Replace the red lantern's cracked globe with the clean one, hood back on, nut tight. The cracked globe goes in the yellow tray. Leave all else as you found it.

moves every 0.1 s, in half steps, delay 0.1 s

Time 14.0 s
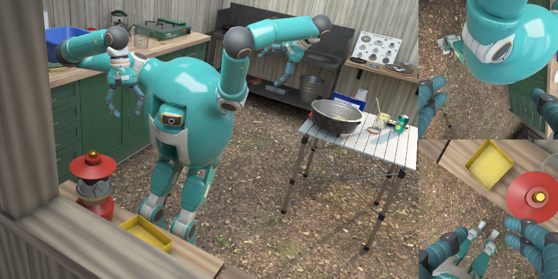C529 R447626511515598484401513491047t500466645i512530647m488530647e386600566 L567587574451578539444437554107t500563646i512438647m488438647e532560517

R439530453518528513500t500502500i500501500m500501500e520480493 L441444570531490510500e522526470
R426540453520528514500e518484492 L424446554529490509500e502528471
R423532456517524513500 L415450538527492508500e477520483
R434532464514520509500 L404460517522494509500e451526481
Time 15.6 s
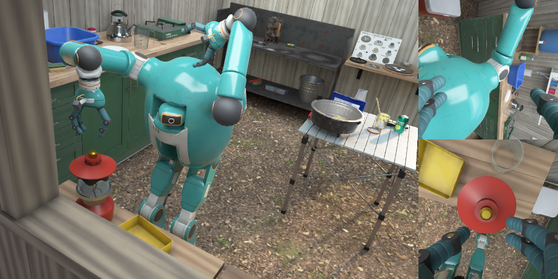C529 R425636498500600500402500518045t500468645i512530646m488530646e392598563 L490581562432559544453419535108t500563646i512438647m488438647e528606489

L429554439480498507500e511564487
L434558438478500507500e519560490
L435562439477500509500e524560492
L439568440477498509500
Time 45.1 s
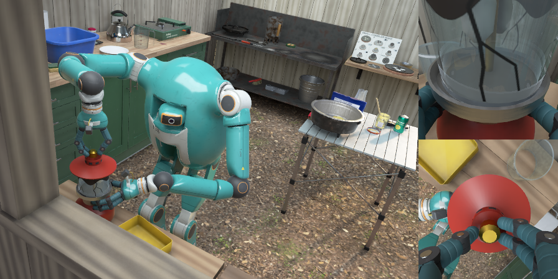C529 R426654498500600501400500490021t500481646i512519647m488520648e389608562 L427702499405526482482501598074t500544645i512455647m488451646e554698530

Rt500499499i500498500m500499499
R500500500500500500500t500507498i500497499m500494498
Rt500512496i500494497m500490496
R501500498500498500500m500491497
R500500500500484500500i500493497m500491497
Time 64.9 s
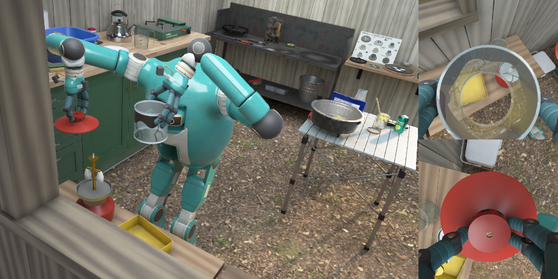C529 R401642535500600500521500598045t500469645i512531646m488531646e364601598 L475609497450581468447500585096t500558646i512444647m488444647e561605492

L544428575501496498500e523422530
L549434563503496499500e528436534
L562456517502494501500e552472533
L567492470500494500500e572510530
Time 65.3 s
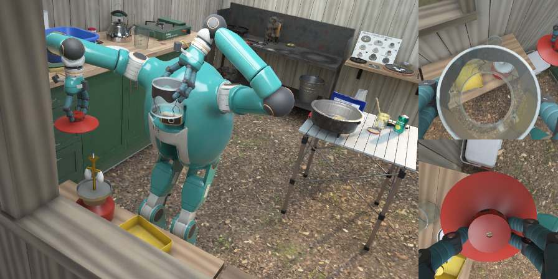C529 R401642535500600500521500598045t500469645i512531646m488531646e364601598 L486596509451581467444500583096t500558646i512444647m488444647e569592499

L540542447
L501572447500496500500
L478594451
L473598453500496500500
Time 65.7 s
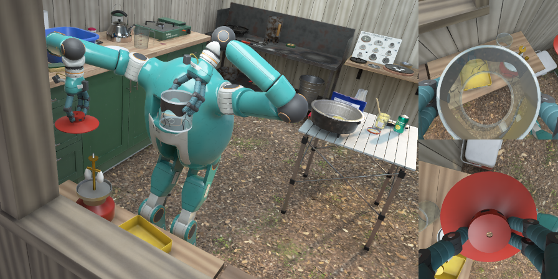C529 R401642535500600500521500598045t500469645i512531646m488531646e364602598 L489610498453581466441500581096t500558646i512444647m488444647e579601501

L475598454500496500500
L475598454500494500500
L475598454
L474596456500496500500
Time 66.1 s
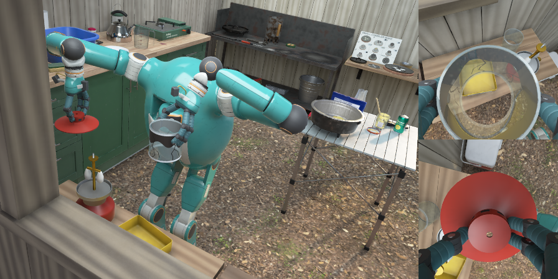C529 R401642535500600500521500598045t500469645i512531646m488531646e364602598 L483631488454581465439500579096t500558646i512444647m488444647e580610499

L475596454497496501500
L473598453497494501500
L475598454
L473596453500496500500
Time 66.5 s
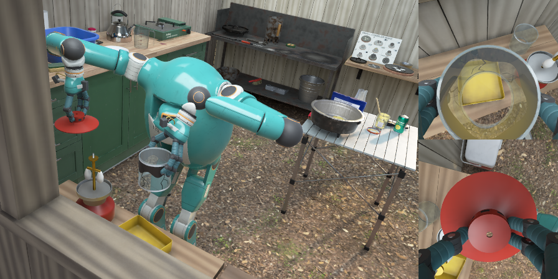C529 R401642535500600500521500598045t500469645i512531646m488531646e364602598 L477653478455581462436500577096t500558646i512444647m488444647e577621496

L473596453500496500500
L475598454500494500500
L477596455
L476592457499496502500
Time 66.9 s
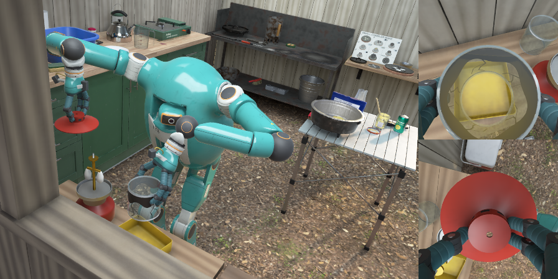C529 R401642535500600500521500598045t500469645i512531646m488531646e364602598 L472674468456581461434500575096t500558646i512444647m488444647e572633494

L479572464499496502500
L486552475
L492526486
hold
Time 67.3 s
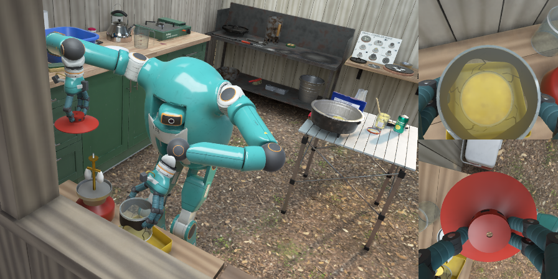C529 R401643535500600500521500598045t500469645i512531646m488531646e364602598 L468686462457581461433500574096t500558646i512444647m488444647e568641493

L500498500
hold
L500502500
L500518500
L500538500t500488501i500508501m500510501
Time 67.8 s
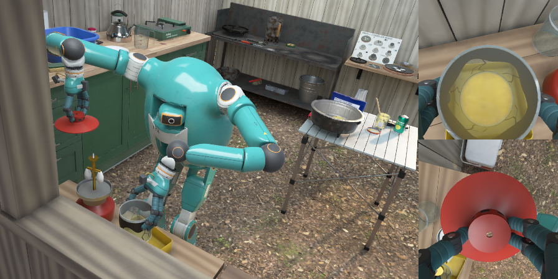C529 R401642535500600500521500598045t500469645i512531646m488531646e364602598 L468686462456581460433500574096t500558646i512444647m488444647e568641494

L500552500
L502558501
L499550502
L502538501
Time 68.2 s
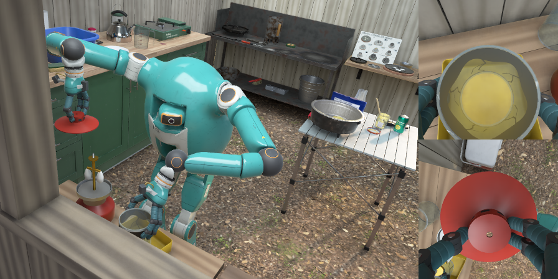C529 R401643535500600500521500598045t500469645i512531646m488531646e364602598 L468698462457581461433500574096t500558646i512444647m488444647e568648495

L500528500
L499522502
L499512502
hold
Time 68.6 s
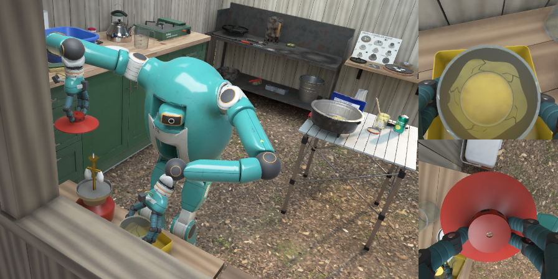C529 R401642535500600500521500598045t500469645i512531646m488531646e364601598 L468704462456581460433500574096t500558646i512444647m488444647e568650496

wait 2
Lt500494500i500504500m500505500
L501500498t500501500i500500501m500500501
Lt500502500i500498500m500498500
Lt500503500i500497500m500497500
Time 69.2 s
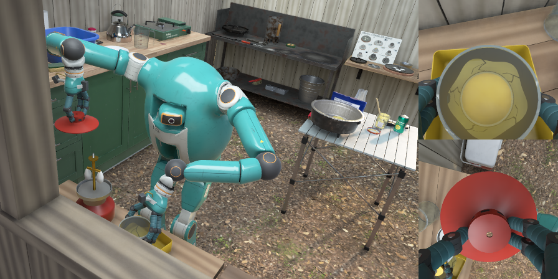C529 R401643535500600500521500598045t500469645i512531646m488531646e364602598 L468704462456581461433500574099t500559646i512443647m488443647e568650496

Lt500503500i500496500m500496500
L501494503t500506500i500494500m500494500
Rt500513497i500488497 L506474507t500505500m500495500
L509450510t500503500
L510422512
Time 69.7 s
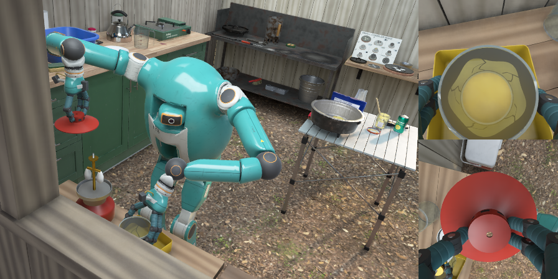C529 R401643535500600500521500598045t500469645i512531646m488531646e364602598 L469700462456581460433500574112t500566646i512437647m488437647e569647495

L506404513501502498500e508442490
L488400510501508496500e489442485
L466402506501512496500
L445412503503512497500
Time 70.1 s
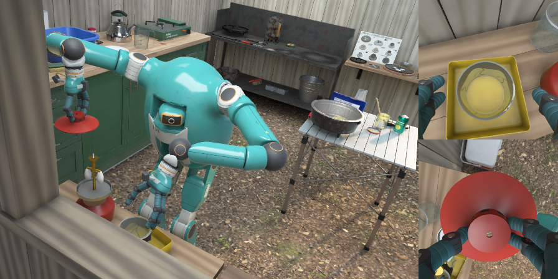C529 R401642535500600500521500598045t500469645i512531646m488531646e364601598 L469683465456581462434500575112t500566646i512437647m488436647e569638493

L429420501503514497500
L415438504503514497500
L406454505501514496500
L400474505501514496500
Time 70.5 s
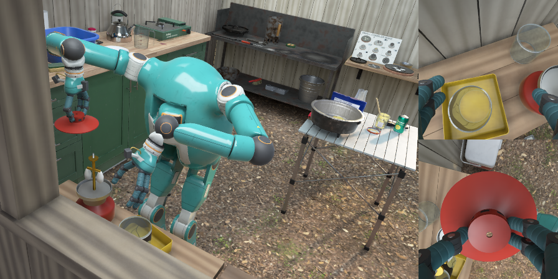C529 R401643535500600500521500598045t500469645i512531646m488531646e364601598 L452665466455583469443500582112t500566646i512437647m488436647e549632488

L395488505501512496500
L395506505501512496500
L397522506501514496500
L404544504503514497500
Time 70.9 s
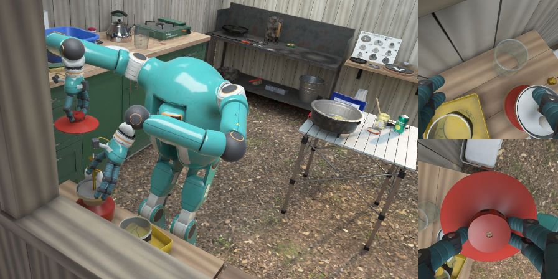C529 R401642535500600500521500598045t500469645i512531646m488531646e364601598 L430664467455585474452501588112t500566646i512437647m488436647e526631488

L417560505503514499500
L433576502501512498500
L448584502501512498500
L465574502501510498500
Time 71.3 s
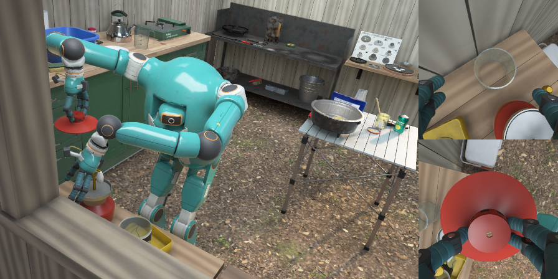C529 R401643535500600500521500598045t500469645i512531646m488531646e364601598 L413677468455587481461500592112t500566646i512437647m488436647e511637493

L480554501501506498500
L489528500
hold
hold
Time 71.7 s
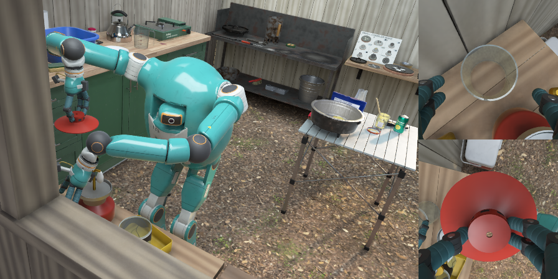C529 R401642535500600500521500598045t500469645i512531646m488531646e364601598 L409687469455588483465500594112t500566646i512437647m488436647e508641494

hold
L494516498
L485532494
L479544494
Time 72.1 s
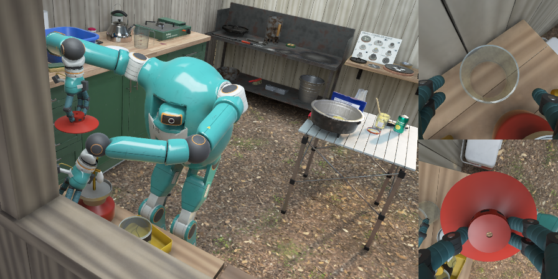C529 R401643535500600500521500598045t500469645i512531646m488531646e364601598 L407690468455588483465500594112t500566646i512437647m488436647e506642496

L477546493
L479546494
L479540494t500495500i500502500m500503500
L481536493i500503500m500504500
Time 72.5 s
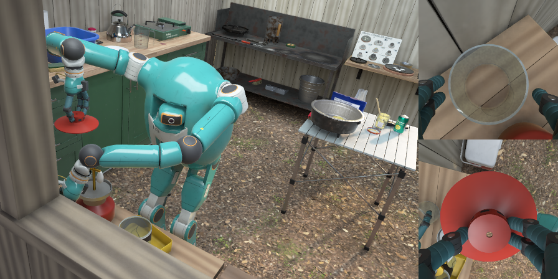C529 R401642535500600500521500598045t500469645i512531646m488531646e364601598 L402700467455588483464500593111t500565646i512437647m488437647e500645500

L485530494t500497500i500500499m500500499
L491518496t500497500i500501500m500501500
Lt500500499i500501500m500501500
Lt500499501i500503501m500504501
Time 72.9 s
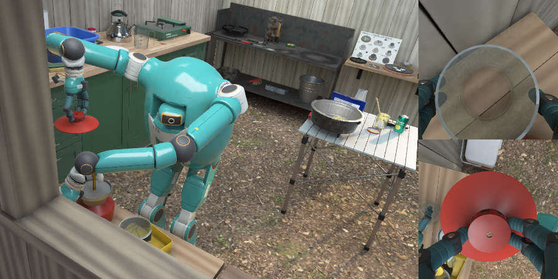C529 R401643535500600500521500598045t500469645i512531646m488531646e364601598 L400704466455588483464500593105t500560646i512438647m488439647e497647502

Lt500499500i500502500m500503500
Lt500496500i500503500m500504500
Li500503499m500504499
Li500503500m500504500
Lt500503500i500504500m500499500
Lt500497501i500501501m500503501
Lt500492501i500504501m500506501
Lt500486501i500506501m500510501
Lt500489501i500507501
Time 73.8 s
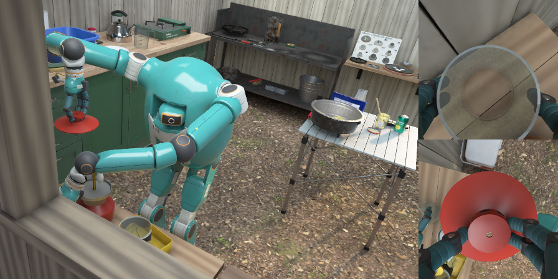C529 R401642535500600500521500598045t500469645i512531646m488531646e364601598 L400704466455588483464500593097t500557646i512443647m488444647e497647502

L500496500t500489501i500509501m500510501
L500490500m500511501
L500474500i500508500
L500458500
L500442500
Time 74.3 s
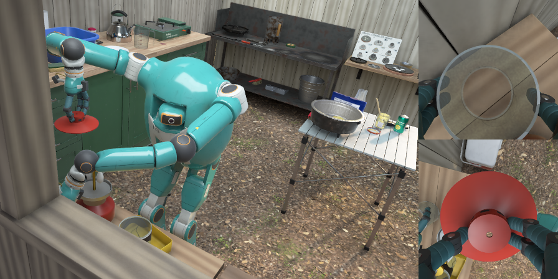C529 R401643535500600500521500598045t500469645i512531646m488531646e364601598 L400700466455588483464500593096t500557646i512444647m488444647e497644501

L499436502
L500442500
L500456500
L500476500
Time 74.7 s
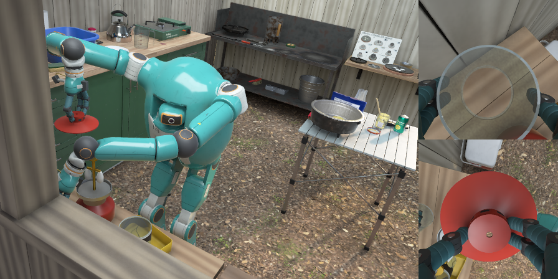C529 R401642535500600500521500598045t500469645i512531646m488531646e364601598 L400688466455588483464500593096t500557646i512444647m488444647e498638499

hold
hold
hold
L503476503
L506450507
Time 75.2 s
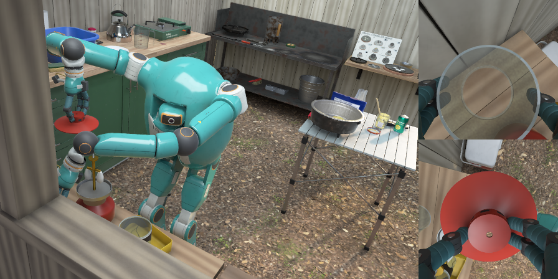C529 R401643535500600500521500598045t500469645i512531646m488531646e364601598 L400686466455588483464500593096t500557646i512444647m488444647e498638499

L507422509
L510410514500498500500
L510400512500496500500
L510398512e504456495
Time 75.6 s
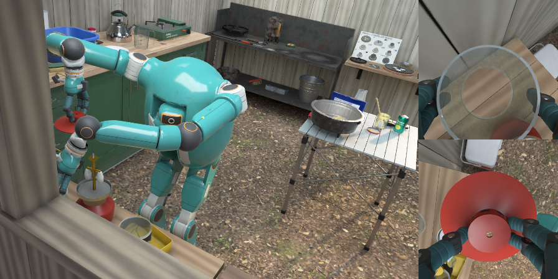C529 R401642535500600500521500598045t500469645i512531646m488531646e364601598 L402672468455587482464500593096t500557646i512444647m488444647e500631497

L510396512500498500500e501452498
L510400514500498500500
L513396518500496500500
L519404524
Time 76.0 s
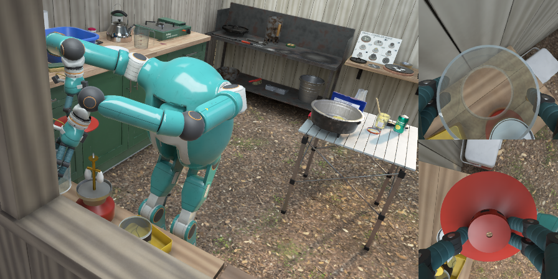C529 R401642535500600500521500598045t500469645i512531646m488531646e364602598 L404650470455587481462500592096t500557646i512444647m488444647e501620496

L529414537500498500500
L541426550500496500500
L552446565
L558472573500498500500
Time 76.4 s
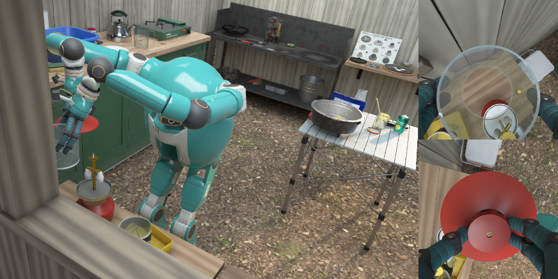C529 R401643535500600500521500598045t500469645i512531646m488531646e364602598 L412630480455587480459500591096t500557646i512444647m488444647e507609495

L556506573500498500500
L552532567503496499500
L542538552
L531530537
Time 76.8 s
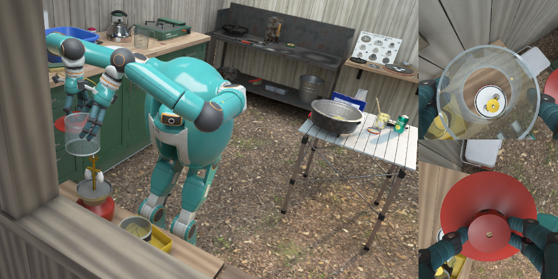C529 R401643535500600500521500598045t500469645i512531646m488531646e364602598 L423632495456587479457500590096t500557646i512444647m488444647e516612491

L516516519500500500500
hold
hold
hold
